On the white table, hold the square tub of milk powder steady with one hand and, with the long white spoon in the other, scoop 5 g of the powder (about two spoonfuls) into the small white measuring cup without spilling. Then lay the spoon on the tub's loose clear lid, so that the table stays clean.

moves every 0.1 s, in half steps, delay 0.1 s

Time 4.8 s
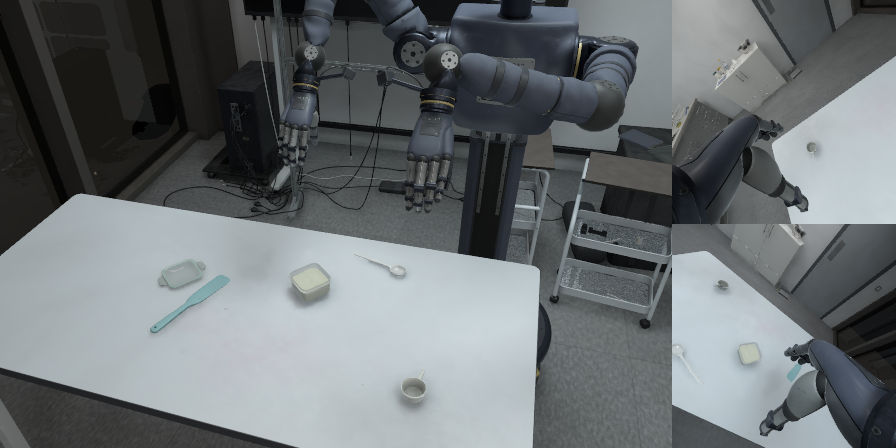C537 R475675552500600500470500405096t515488623i521606624m504606625r487607622l472604602e500567623 L532651470500600500530500596096t515512623i521394624m504394625r487393622l472396602e617626497

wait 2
R501502496
R503504489498498499500
R505506480496496499500
R508508473493494498500
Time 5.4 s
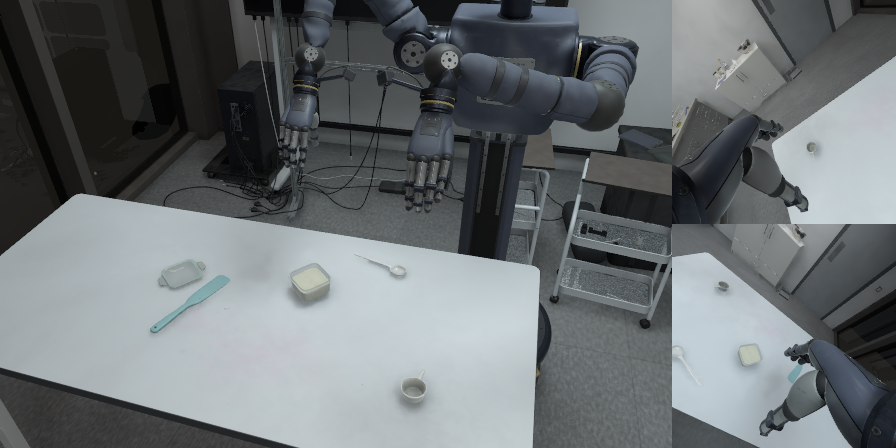C537 R476676550501600499472499404096t515488623i521606624m504606625r487607622l472604602e498568623 L532651470500600500530500596096t515512623i521394624m504394625r487393622l472396602e617626497

R511510468491494498500
R513510462489492497500
R515512455489492497500
R516512449486492495500
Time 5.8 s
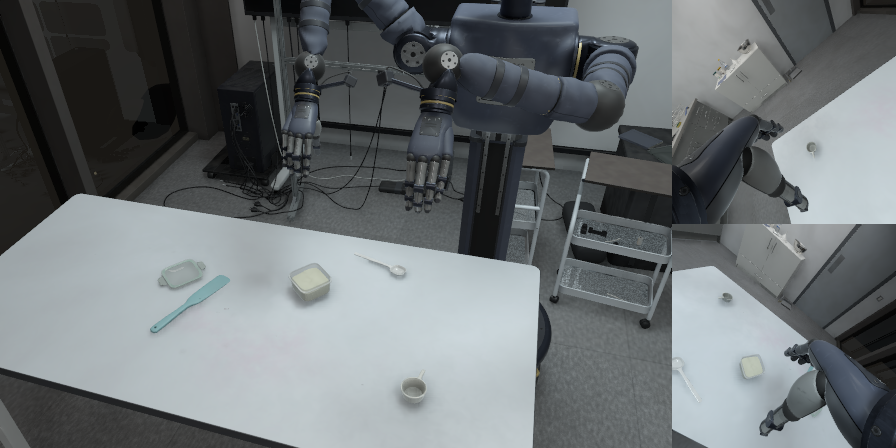C537 R478678541503600492477493403096t515488623i521606624m504606625r487607622l472604602e490575623 L532651470500600500530500596096t515512623i521394624m504394625r487393622l472396602e617626497

R519510444484494494500
R520508439482494494500e446566506
R522508439480496495500
R521504437480496493500
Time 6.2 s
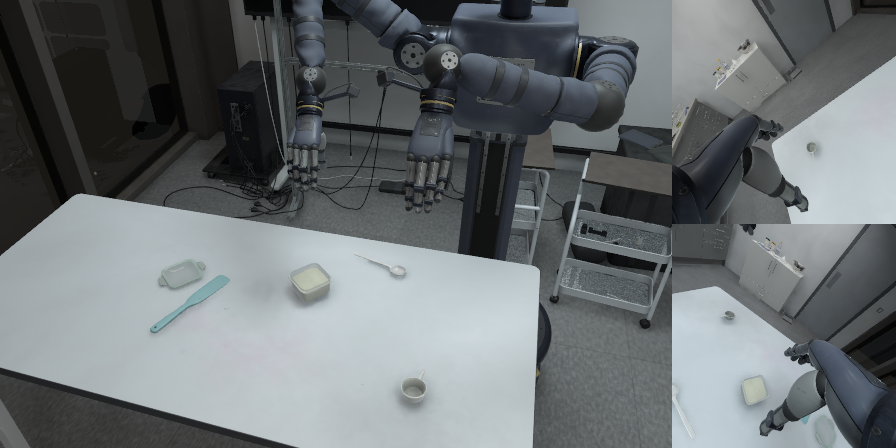C537 R483680528508598480481481404096t515488623i521606624m504606625r487607622l472604602e479588623 L532651470500600500530500596096t515512623i521394624m504394625r487393622l472396602e617626497

R521500437479498491500e449588503
R517498438479502491500e452598506
R513496439479504489500e458606507
R508494444478506487500e466612505
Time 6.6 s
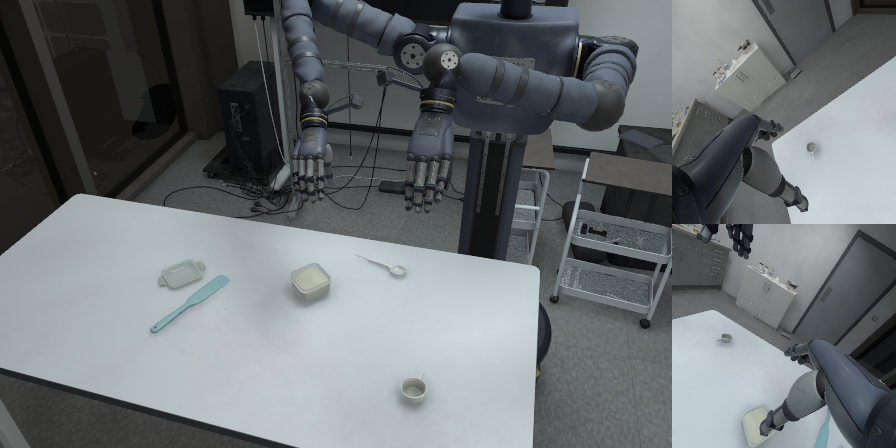C537 R487680514515593465478469408096t515488623i521606624m504606625r487607622l472604602e469607623 L532651470500600500530500596096t515512623i521394624m504394625r487393622l472396602e617626497

R504492450480510487500e474616503
R498492453480512487500e481622507
R492494461483514484500
R483496467485516481500
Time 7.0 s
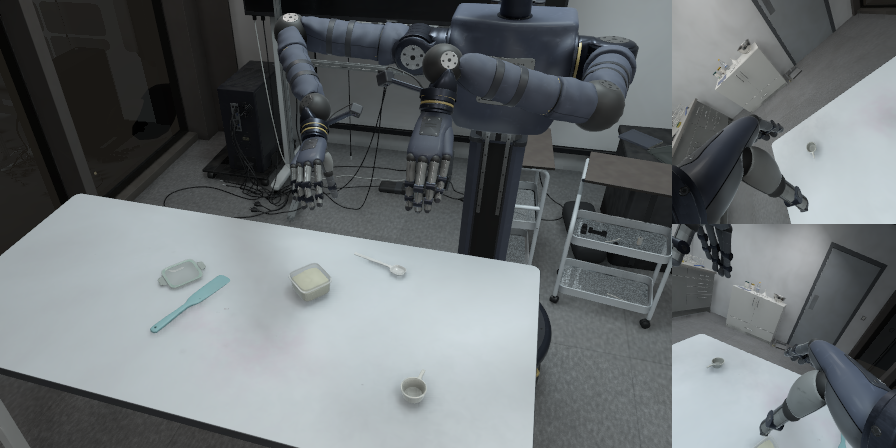C537 R487678503521585451467460415096t515488623i521606624m504606625r487607622l472604602e465633624 L532651470500600500530500596096t515512623i521394624m504394625r487393622l472396602e617626497

R475500475487518481500e512624507
R473506484489518480500e522620505
R470514495492520477500e531616509
R466520503494520477500e541616508
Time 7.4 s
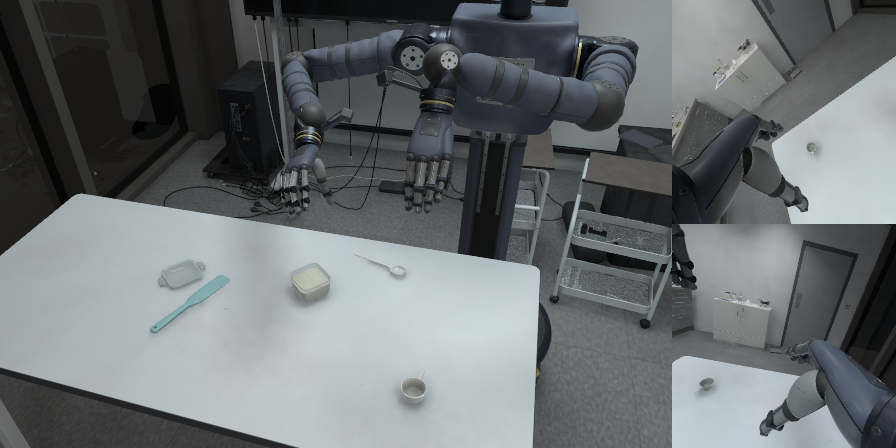C537 R481679499527577442449460424096t515488623i521606624m504606625r487607622l472604602e469658626 L532651470500600500530500596096t515512623i521394624m504394625r487393622l472396602e617626497

R463526509496518476500e548608508
R463534516498518476500e553598507
R466540521498518476500e560592507
R470546526500516477500e564584506
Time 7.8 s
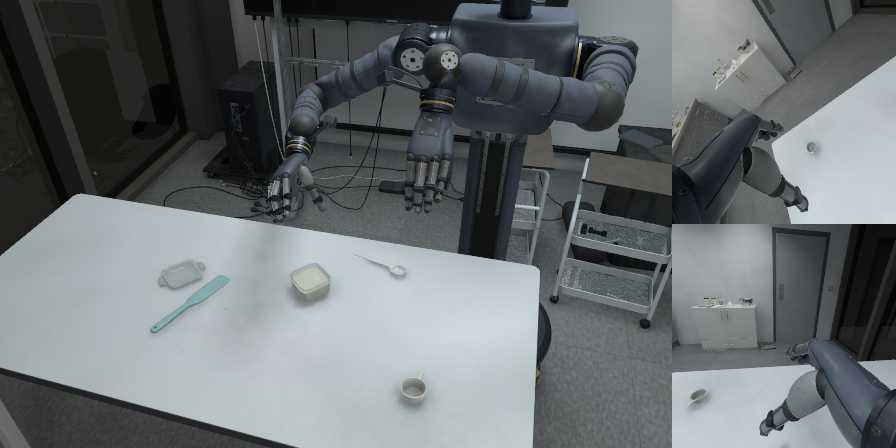C537 R473686502532570436433469432096t515488623i521606624m504606625r487607622l472604602e481679628 L532651470500600500530500596096t515512623i521394624m504394625r487393622l472396602e617626497

R475548531502514477500e564576506
R478550535502514477500e566566506
R482552536501512479500e566558506
R488550534501510479500e563550505
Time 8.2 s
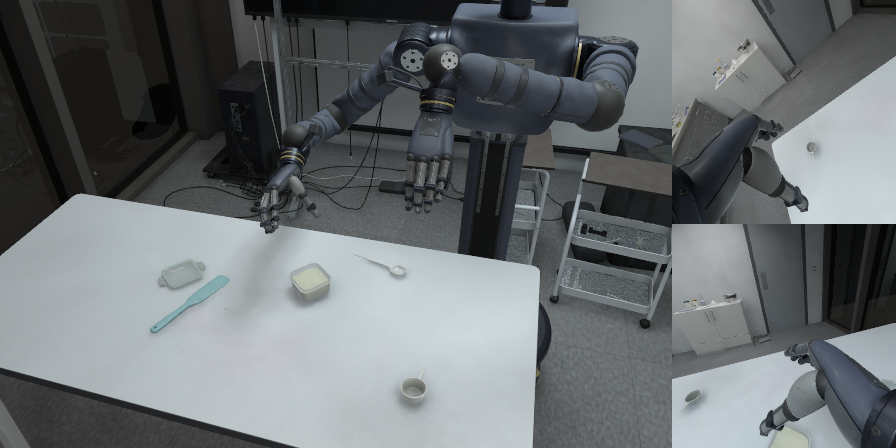C537 R468696509537565433422482439096t515488623i521606624m504606625r487607622l472604602e495694629 L532651470500600500530500596096t515512623i521394624m504394625r487393622l472396602e617626497

R492550535501510481500e558544502
R496546532502508483500e554536503
R497540530502506485500e548528500
R501534527501506487500e541522500
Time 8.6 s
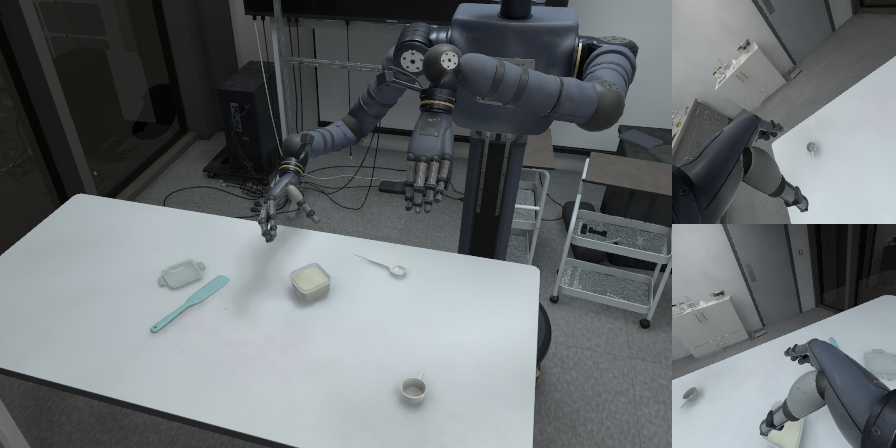C537 R467706516541560432417494444096t515488623i521606624m504606625r487607622l472604602e506702630 L532651470500600500530500596096t515512623i521394624m504394625r487393622l472396602e617626497

R502530522501504489500e535518501
R503524518500502492500e527514501
R501516512500502494500e518510499
R500510508501502496500
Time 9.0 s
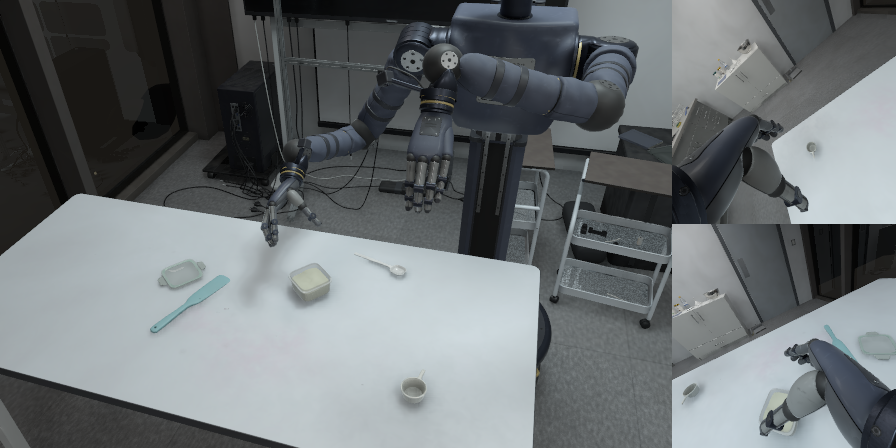C537 R467711520544558431416499446096t515488623i521606624m504606625r487607622l472604602e513705630 L532651470500600500530500596096t515512623i521394624m504394625r487393622l472396602e617626497

hold
hold
hold
R502508500
R502520500
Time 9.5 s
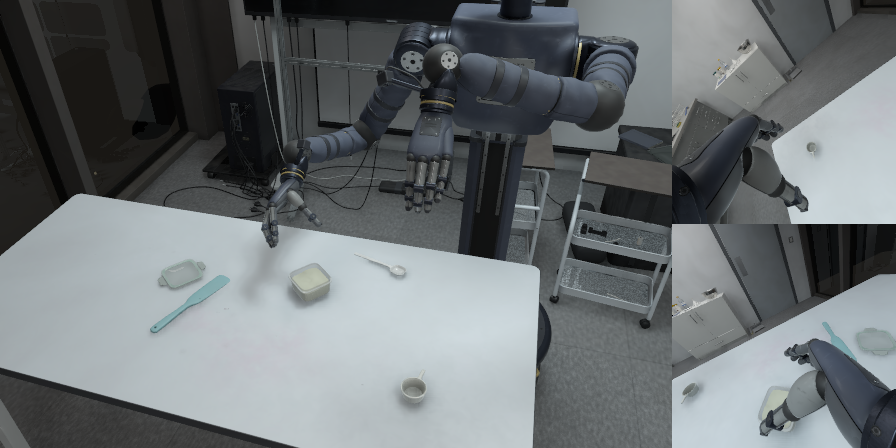C537 R467712521544557431415500447096t515488623i521606624m504606625r487607622l472604602e513705630 L532651470500600500530500596096t515512623i521394624m504394625r487393622l472396602e617626497

R502538500
R500550500
R500556500
R502554500
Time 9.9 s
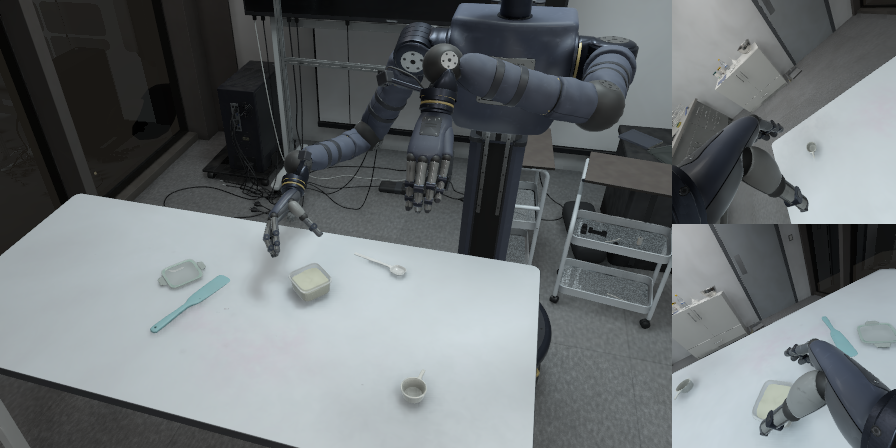C537 R467722521544557431416500447096t515488623i521606624m504606625r487607622l472604602e516706630 L532651470500600500530500596096t515512623i521394624m504394625r487393622l472396602e617626497

R502542500
R500528502
R500514500
hold
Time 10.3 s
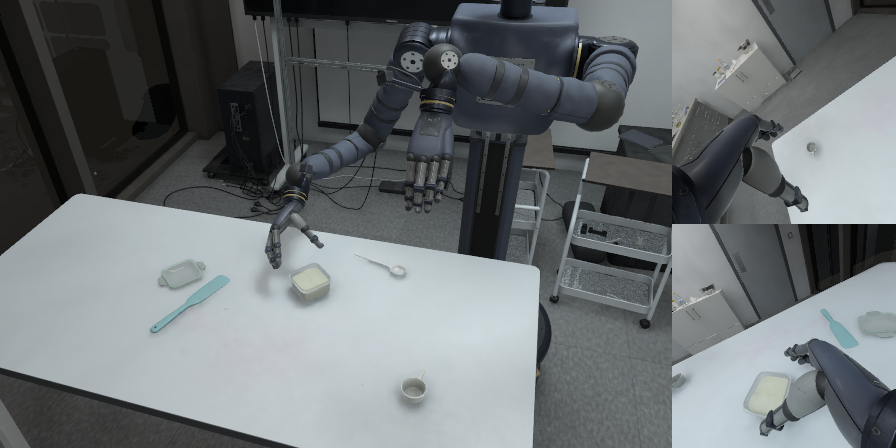C537 R468729521544557431415500447096t515488623i521606624m504606625r487607622l472604602e517707630 L532651470500600500530500596096t515512623i521394624m504394625r487393622l472396602e617626497

hold
hold
R503504497
R506510492
R509518485
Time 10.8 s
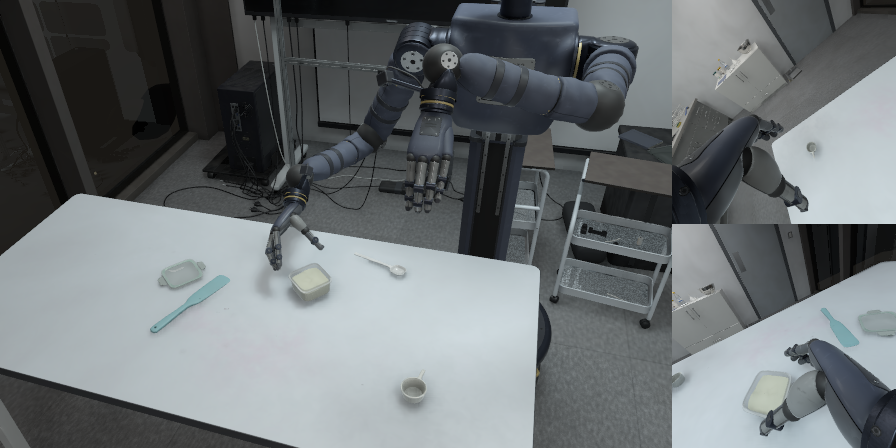C537 R468730520544557431415500447096t515488623i521606624m504606625r487607622l472604602e518708629 L532651470500600500530500596096t515512623i521394624m504394625r487393622l472396602e617626497

R511524479
R514530476
R516532475
R516532475
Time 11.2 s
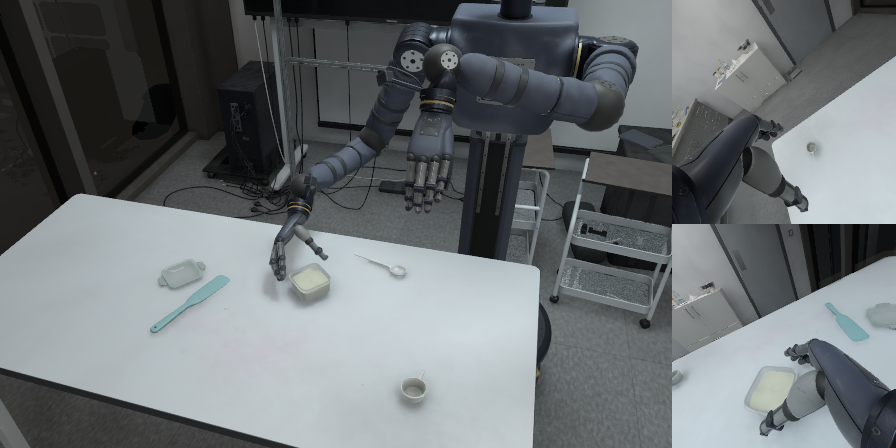C537 R471736515544557431416500446096t515488623i521606624m504606625r487607622l472604602e519709625 L532651470500600500530500596096t515512623i521394624m504394625r487393622l472396602e617626497

R513528478
R510522483
R507514488
R505506495500502500500
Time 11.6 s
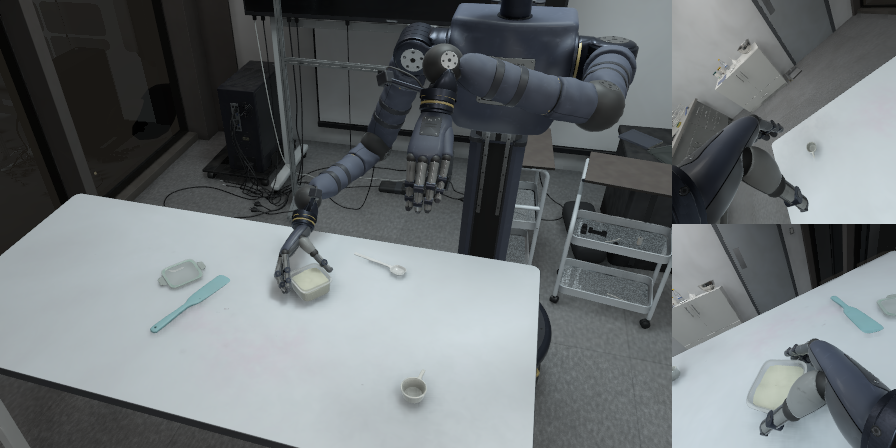C537 R473741511544557431415500447096t515488623i521606624m504606625r487607622l472604602e521711621 L532651470500600500530500596096t515512623i521394624m504394625r487393622l472396602e617626497

hold
R500500500
hold
hold
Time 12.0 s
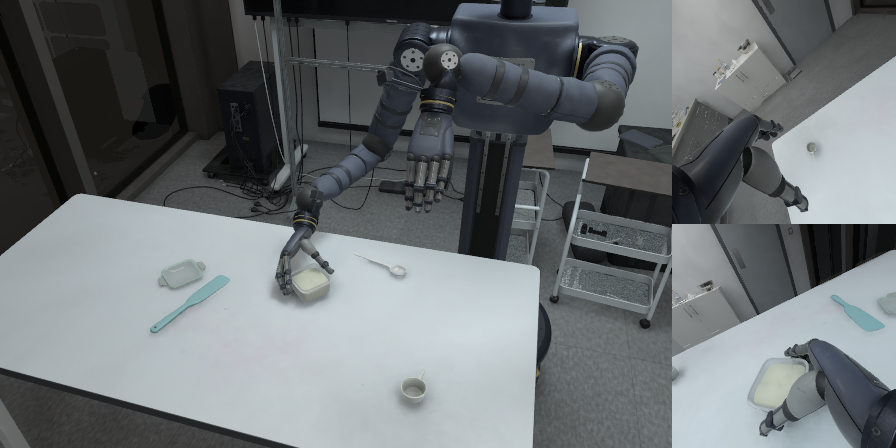C537 R473741511543557430415500447096t515488623i521606624m504606625r487607622l472604602e521711621 L532651470500600500530500596096t515512623i521394624m504394625r487393622l472396602e617626497

Ri500496501m500496500r500496500l500497502
Rm500495500r500495500
Ri500494501m500495500r500495500l500497502
Ri500494500m500495500r500495500l500496502
Ri500495500m500495500r500495500
Ri500496500m500495500r500495500l500497501
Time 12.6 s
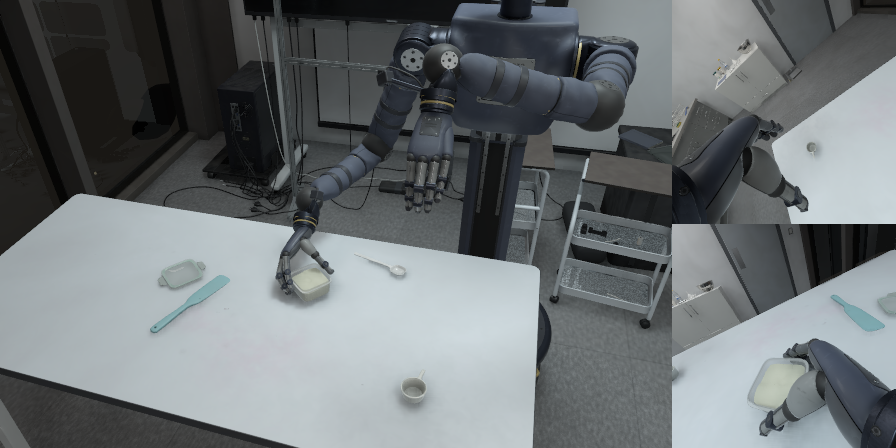C537 R473741511543557430415500447096t515488623i521597626m504599625r488599622l472599605e521711621 L532651470500600500530500596096t515512623i521394624m504394625r487393622l472396602e617626497

Ri500495500m500495500r500495500
Rm500495500r500495500
Ri500501500m500495500r500495500l500495503
Rm500495500r500495500l500487504
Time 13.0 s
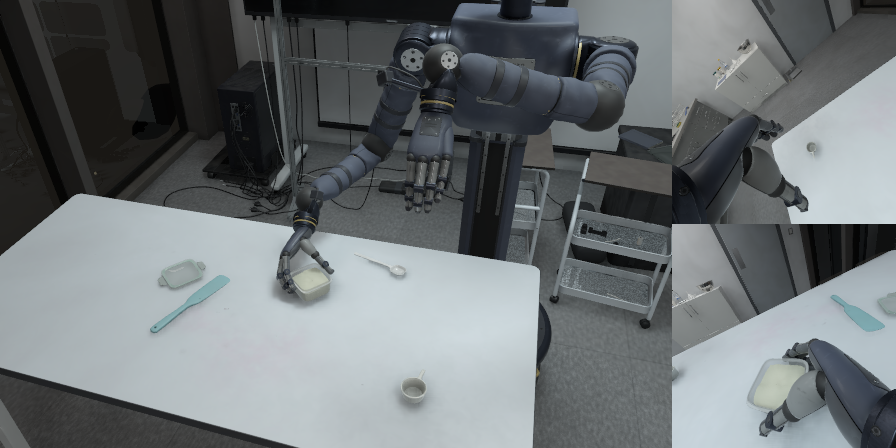C537 R473741511543557430415500447091t515487623i521593625m504593625r488593622l472597605e521711621 L532651470500600500530500596096t515512623i521394624m504394625r487393622l472396602e617626497

Rm500495500r500495500l500486503
Rm500495500r500495500
Rt500503501i500499500m500499500r500498500l499502500
Rt500508503i500496501l498506500
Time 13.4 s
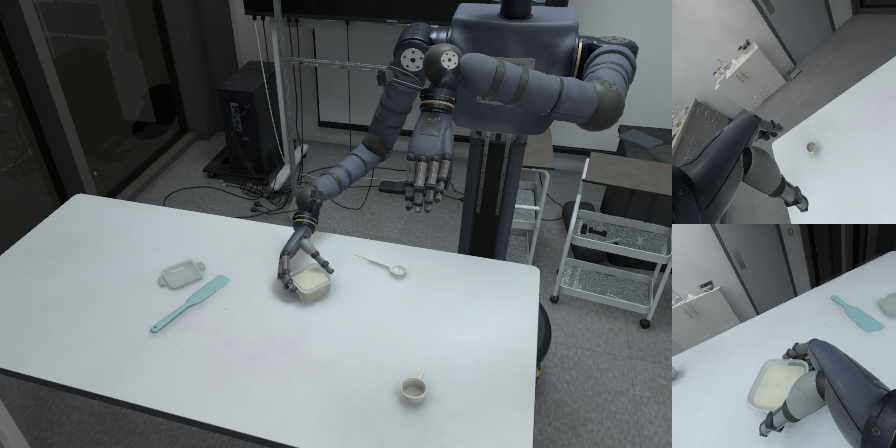C537 R473741511543557430415500447090t515487623i521596625m504588625r488588622l474584609e521711621 L532651470500600500530500596096t515512623i521394624m504394625r487393622l472396602e617626497

Rt500513504i500494501m500499500r500499500
Ri500494501m500497500r500499500l499500500
Rt499514503i500493500m500495499l499498501
hold
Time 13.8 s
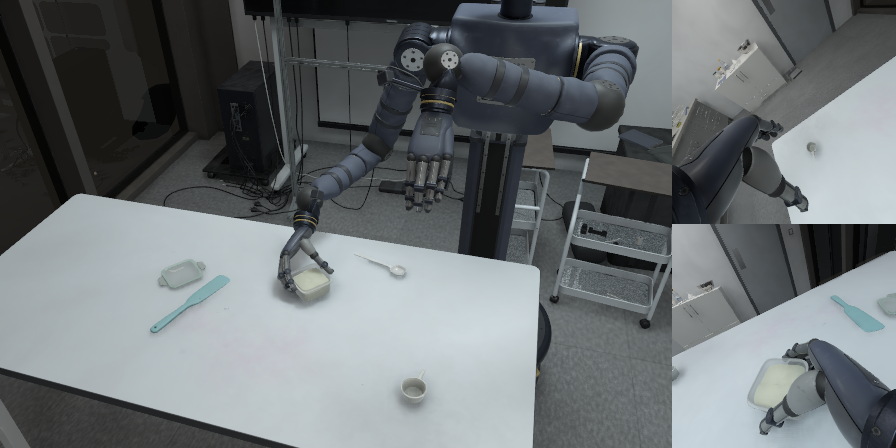C537 R473741511543557430415500447087t516491624i521594626m504590625r488589622l473590609e521711621 L532651470500600500530500596096t515512623i521394624m504394625r487393622l472396602e617626497

Rt499511502i500493500m500494499l499498500
Rt499511502i500492500m500494500l499497500
hold
hold
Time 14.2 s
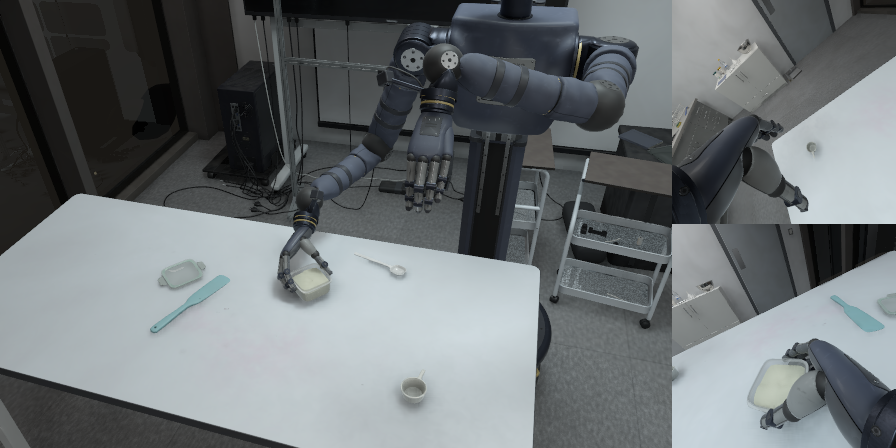C537 R473741511543557430415500447083t516494625i521593625m504589625r488589622l474587609e521711621 L532651470500600500530500596096t515512623i521394624m504394625r487393622l472396602e617626497

hold
hold
hold
hold
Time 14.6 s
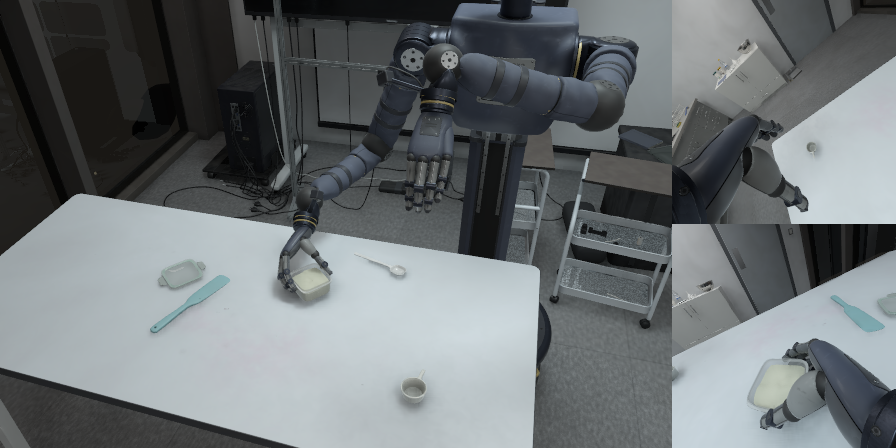C537 R473741511543557430415500447083t516494625i521593625m504589625r488589622l474587609e521711621 L532651470500600500530500596096t515512623i521394624m504394625r487393622l472396602e617626497

hold
hold
hold
hold
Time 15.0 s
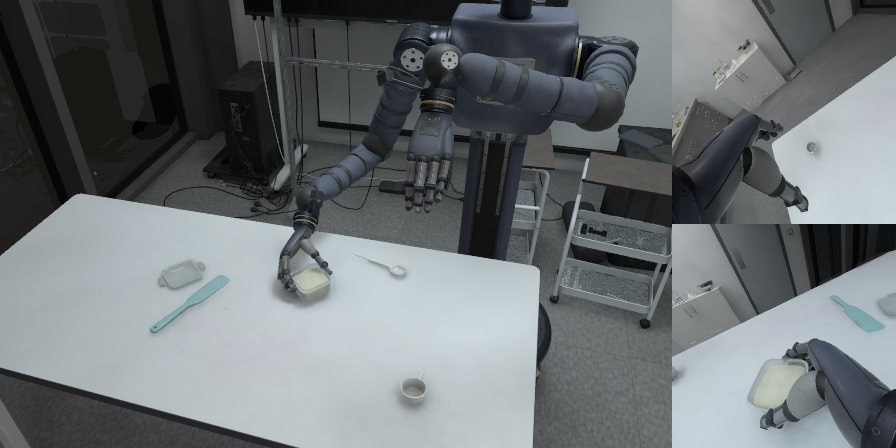C537 R473741511543557430415500447083t516494625i521593625m504589625r488589622l474587609e521711621 L532651470500600500530500596096t515512623i521394624m504394625r487393622l472396602e617626497

hold
hold
hold
hold
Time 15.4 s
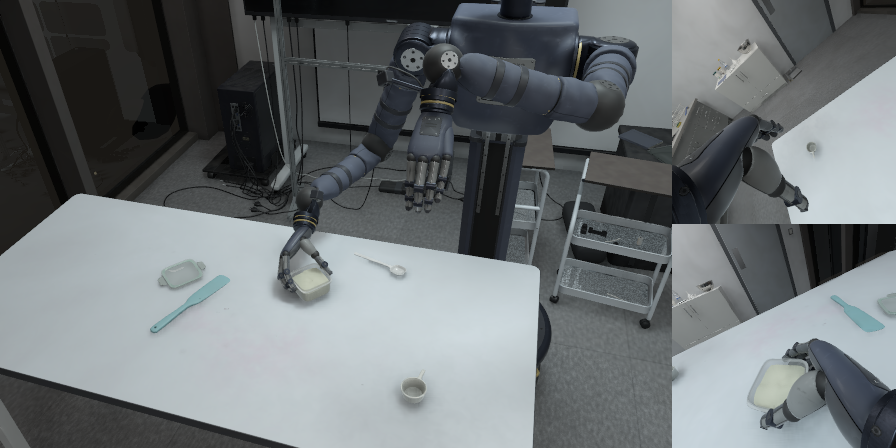C537 R473741511543557430415500447083t516494625i521593625m504589625r488589622l474587609e521711621 L532651470500600500530500596096t515512623i521394624m504394625r487393622l472396602e617626497

hold
hold
hold
hold
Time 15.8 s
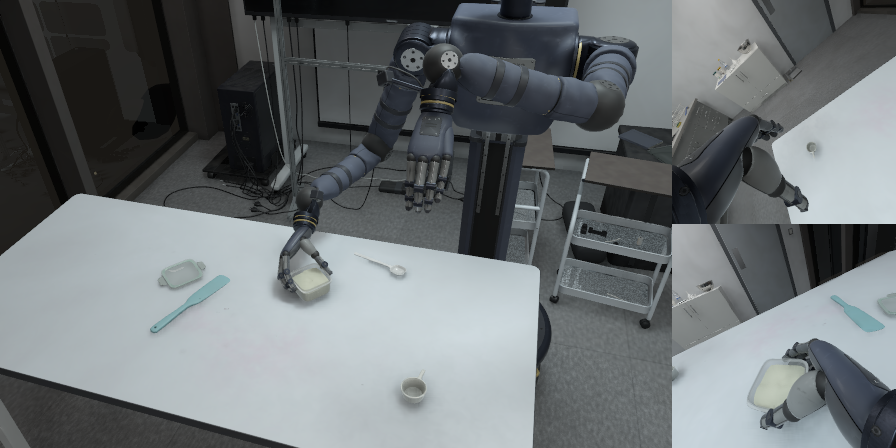C537 R473741511543557430415500447083t516494625i521593625m504589625r488589622l474587609e521711621 L532651470500600500530500596096t515512623i521394624m504394625r487393622l472396602e617626497

hold
hold
hold
hold
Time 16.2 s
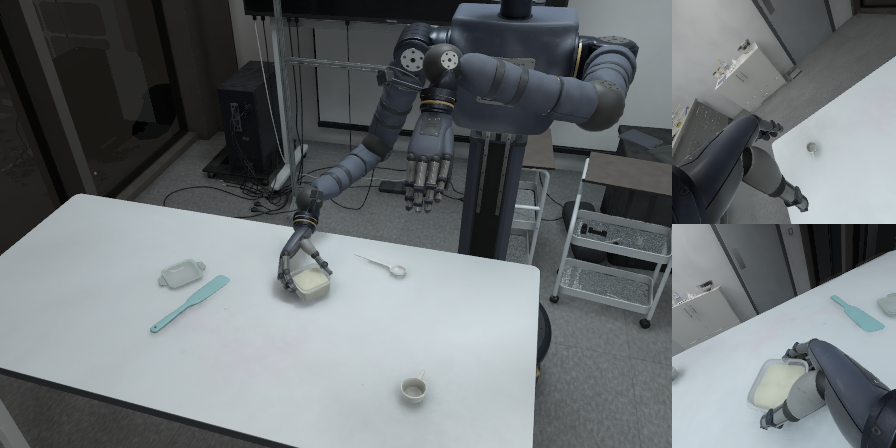C537 R473741511543557430415500447083t516494625i521593625m504589625r488589622l474587609e521711621 L532651470500600500530500596096t515512623i521394624m504394625r487393622l472396602e617626497

hold
hold
hold
hold
hold
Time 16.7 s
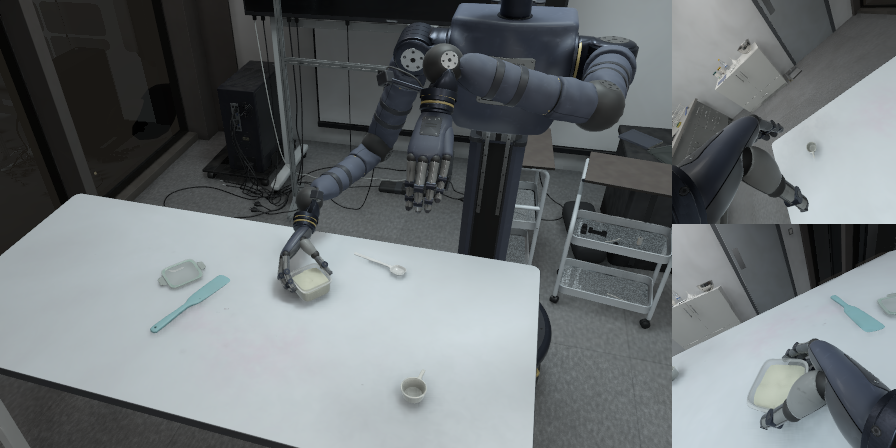C537 R473741511543557430415500447083t516494625i521593625m504589625r488589622l474587609e521711621 L532651470500600500530500596096t515512623i521394624m504394625r487393622l472396602e617626497

hold
hold
hold
hold
hold
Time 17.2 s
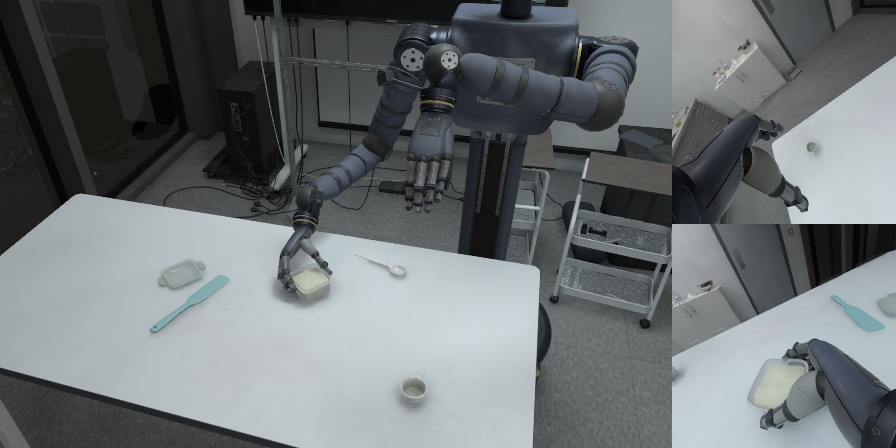C537 R473741511543557430415500447083t516494625i521593625m504589625r488589622l474587609e521711621 L532651470500600500530500596096t515512623i521394624m504394625r487393622l472396602e617626497

hold
hold
hold
hold
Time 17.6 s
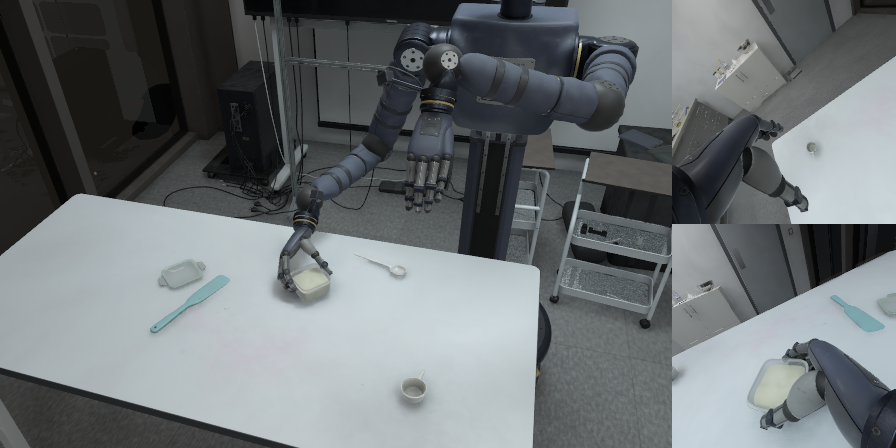C537 R473741511543557430415500447083t516494625i521593625m504589625r488589622l474587609e521711621 L532651470500600500530500596096t515512623i521394624m504394625r487393622l472396602e617626497

hold
hold
hold
hold
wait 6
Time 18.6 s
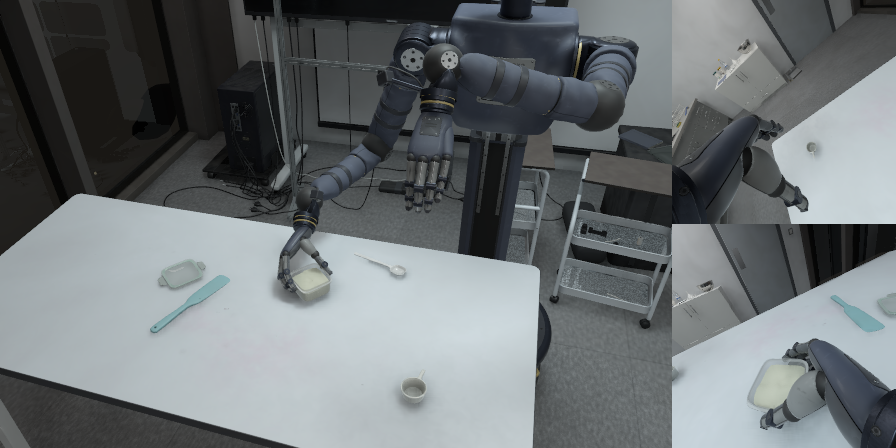C537 R473741511543557430415500447083t516494625i521593625m504589625r488589622l474587609e521711621 L532651470500600500530500596096t515512623i521394624m504394625r487393622l472396602e617626497

hold
hold
hold
hold
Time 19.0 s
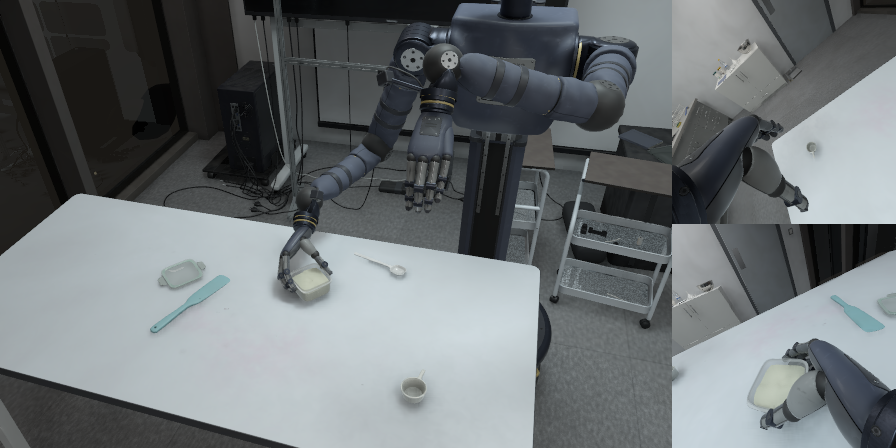C537 R473741511543557430415500447083t516494625i521593625m504589625r488589622l474587609e521711621 L532651470500600500530500596096t515512623i521394624m504394625r487393622l472396602e617626497

hold
hold
hold
hold
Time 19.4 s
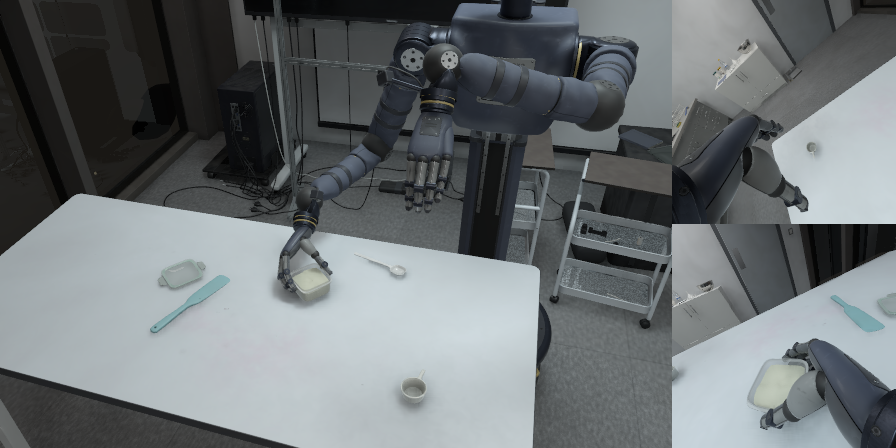C537 R473741511543557430415500447083t516494625i521593625m504589625r488589622l474587609e521711621 L532651470500600500530500596096t515512623i521394624m504394625r487393622l472396602e617626497

hold
hold
hold
hold
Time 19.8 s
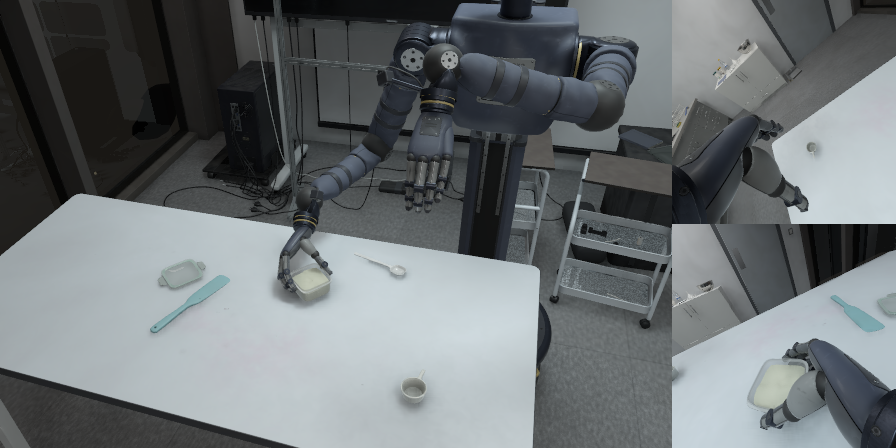C537 R473741511543557430415500447083t516494625i521593625m504589625r488589622l474587609e521711621 L532651470500600500530500596096t515512623i521394624m504394625r487393622l472396602e617626497

hold
hold
hold
hold
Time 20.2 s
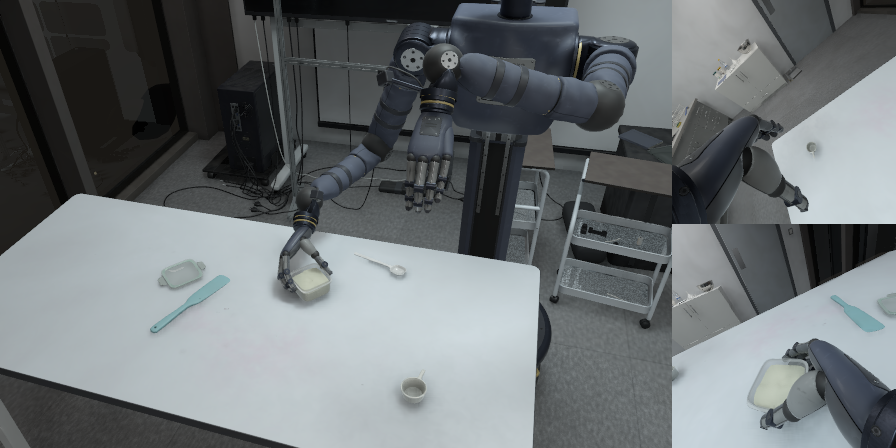C537 R473741511543557430415500447083t516494625i521593625m504589625r488589622l474587609e521711621 L532651470500600500530500596096t515512623i521394624m504394625r487393622l472396602e617626497

hold
hold
hold
hold
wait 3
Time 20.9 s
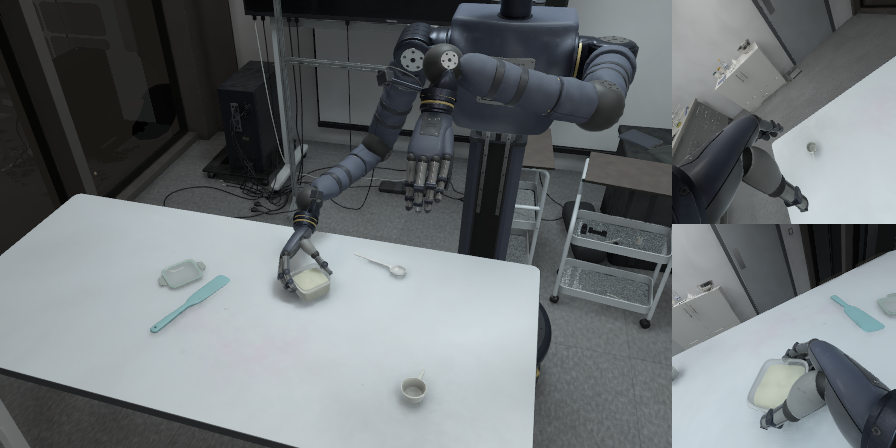C537 R473741511543557430415500447083t516494625i521593625m504589625r488589622l474587609e521711621 L532651470500600500530500596096t515512623i521394624m504394625r487393622l472396602e617626497

hold
R500500500 L502502500
R502496500 L512512499501500506500e522502488
R506488499 L526528496505502511500e548510477
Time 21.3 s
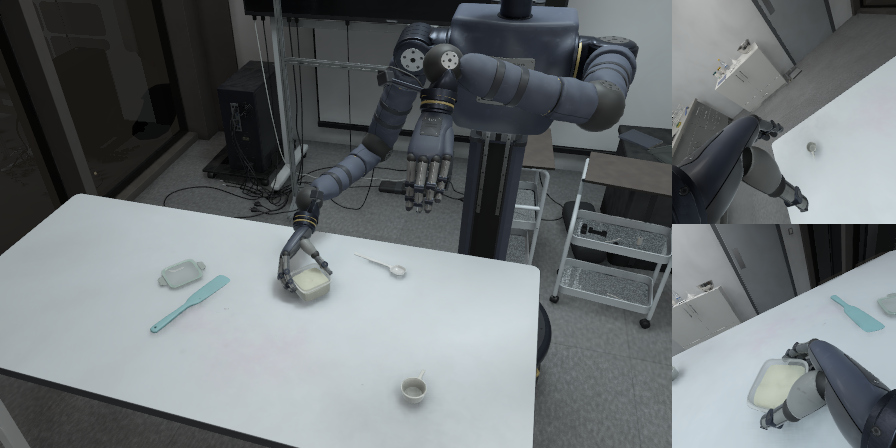C537 R473741511543557430415500447083t516494625i521593625m504589625r488589622l474587609e521711621 L532652470499600500530500595096t515512623i521394624m504394625r487393622l472396602e619626496

R518480491500498500500 L550552487509504518500e584538466
R533476485500496500500 L568574485510504524500
R554478476500492500500 L580586482514506530500e624598475
R571486470500488500500 L582590483514506531500e632606491
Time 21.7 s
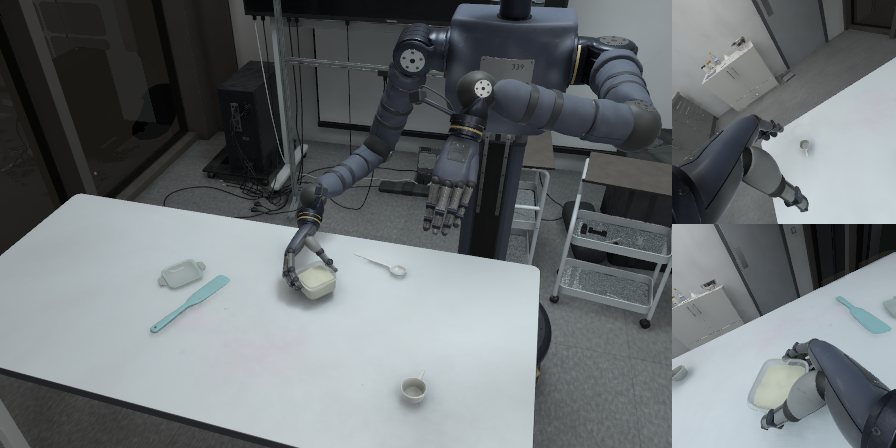C537 R480737508545558432417500445083t515494624i521593625m504589625r488589622l473586609e524712621 L545666467482598508533499594096t515512623i521394624m504394625r487393622l472396602e640640489

R584494464500484500500 L582592483514506531500
R589498461500484500500 L580592484514506531500
R591498460498484500500e517506485 L580592484512506532500
R593500460500484500500e505504488 L580592484512506532500
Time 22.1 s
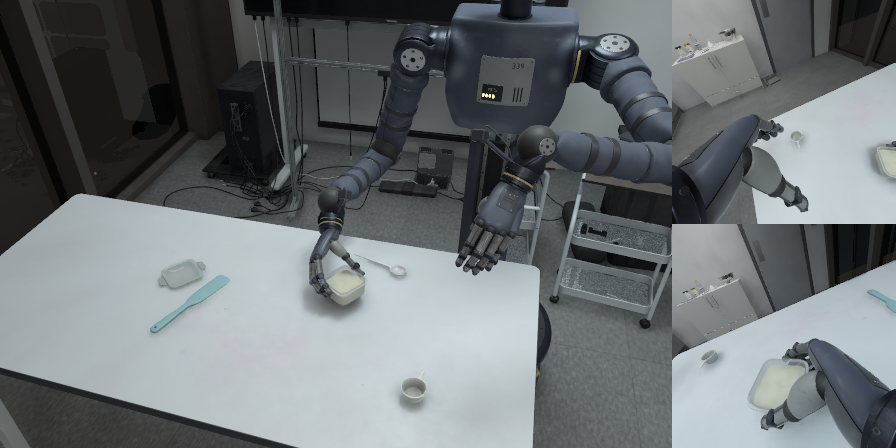C537 R499736500553557437424500435083t515494624i521593625m504589625r488589622l473586609e529713617 L561686464460590518538498593096t515512623i521394624m504394625r487393622l472396602e668659494

R593500462500484500500e506504484 L580594484514506531500
R591498460500484500500e497502482 L580592484514506531500
R591498460500482500500e496502478 L584588483514506531500
R591500460500482500500e492500475 L588580482514504531500
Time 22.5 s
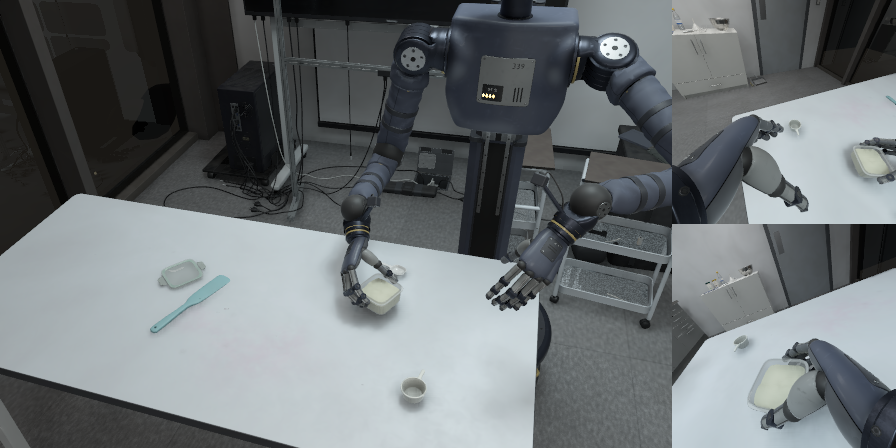C537 R520736492560558445432500426083t515494624i521593625m504589625r488589622l473586609e529714613 L578705461442576529543498590096t515512623i521394624m504394625r487393622l472396602e689669506

R591500460500484498500e496502470 L594568480512504532500e559526553
R591498460500484500500e494502467 L592554481511504528500e541538556
R593498460500484500500e498502461 L572536484508502523500e524538544
R591500460500484500500e495500458 L547520490504502516500
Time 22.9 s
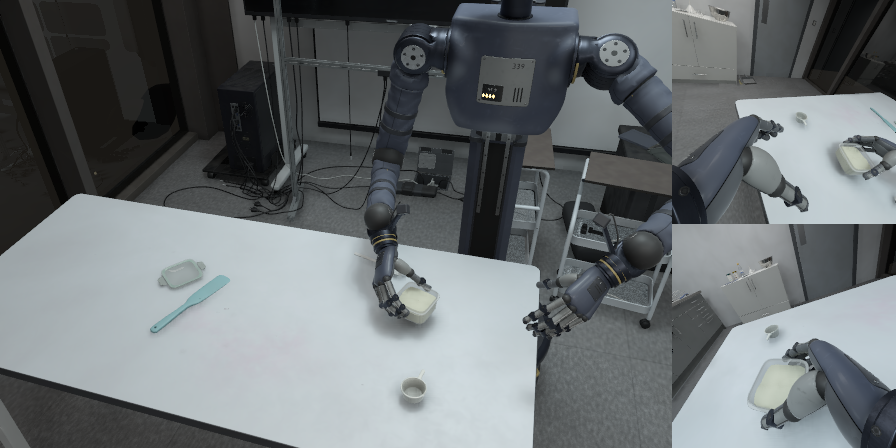C537 R540736483566558452442500419083t515494624i521593625m504589625r488589622l473586609e528714606 L596716458429560536545500589096t515512623i521394624m504394625r487393622l472396602e698676517

R589500461500484500500e491496455 L522510496502502508500
R586500464500484500500e490494451
R576504468500486500500e488494453
R563510473500490500500e492496461
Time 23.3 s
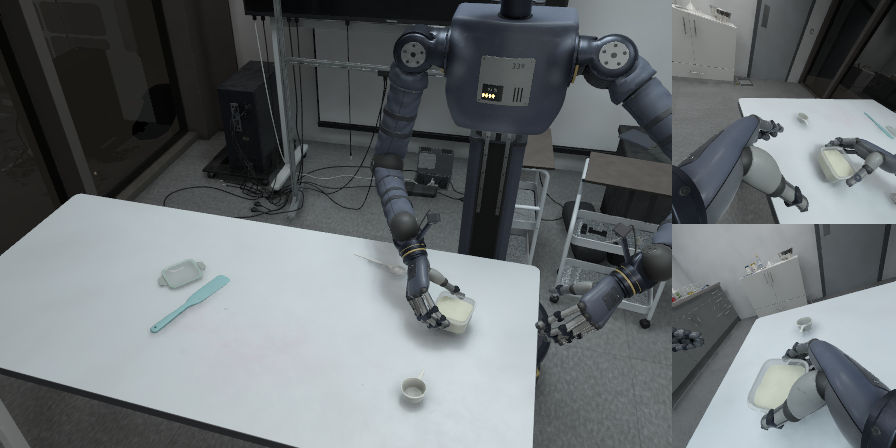C537 R559737475571558460451500413083t515494624i521593625m504589625r488589622l473586609e526713596 L599718457427557537546500589096t515512623i521394624m504394625r487393622l472396602e699678518

R543516481500494500500e491494471
R526520489500496498500e489494482
R510518498e492496492
R504512499e497498497
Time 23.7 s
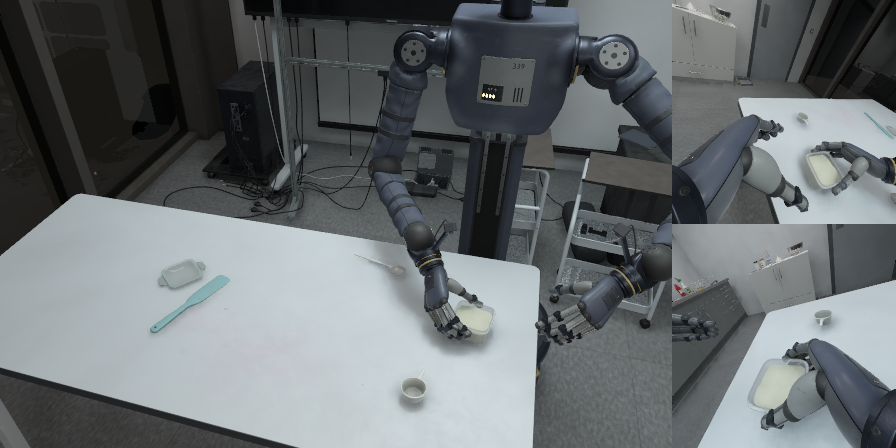C537 R565741473573557463454500411083t515494624i521593625m504589625r488589622l473586609e525712591 L599717457427557537546500589096t515512623i521394624m504394625r487393622l472396602e699678518

Re500500498
hold
hold
hold
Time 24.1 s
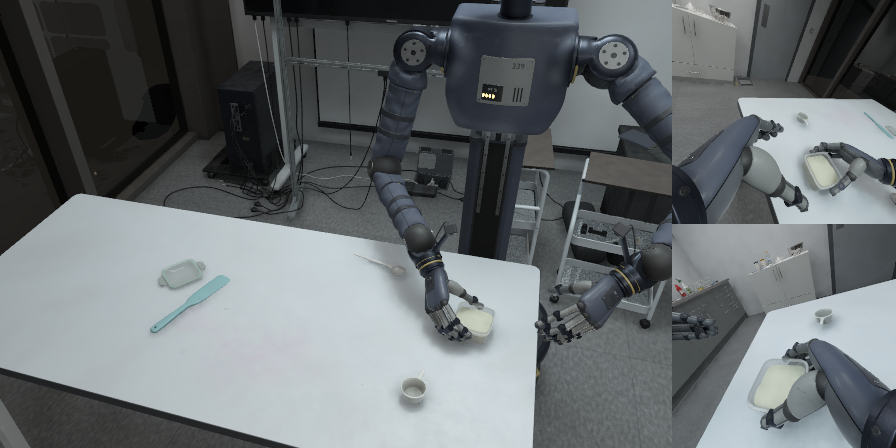C537 R565741473573557462454500411083t516494624i521593625m504589625r488589622l474586609e525712591 L599717457427557537546500589096t515512623i521394624m504394625r487393622l472396602e699678518

R500504502
hold
hold
hold
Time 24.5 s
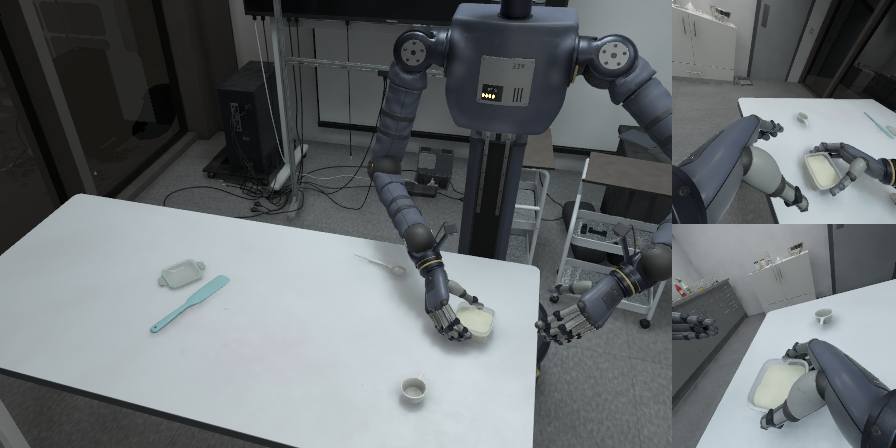C537 R565741473573557462454500411083t516494624i521593625m504589625r488589622l474586609e525712591 L599717457427557537546500589096t515512623i521394624m504394625r487393622l472396602e699678518

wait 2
Ri500492501m500494500
Rt499507502i500497502m500499501r500503501l498504499
Rt499500500i500503501m500509500r500510501l498511497
Rt499495499i500511499m500515499r500514500l499512496
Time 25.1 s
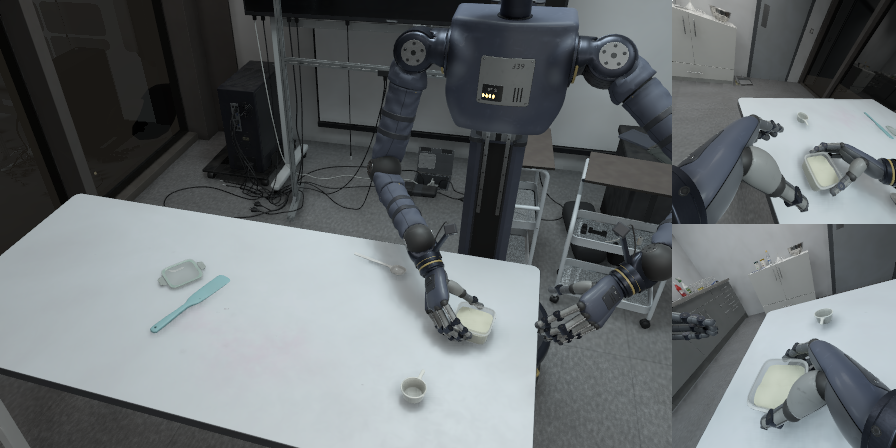C537 R566741473573557462454500411085t516493625i521594626m504590626r488591622l474588609e525712591 L599717457427557537546500589096t515512623i521394624m504394625r487393622l472396602e699678518

R500504500t499495498m500515499l499512495
Rt499495498i500508498r500509499l499509495
Rl499506497
Rt500499500
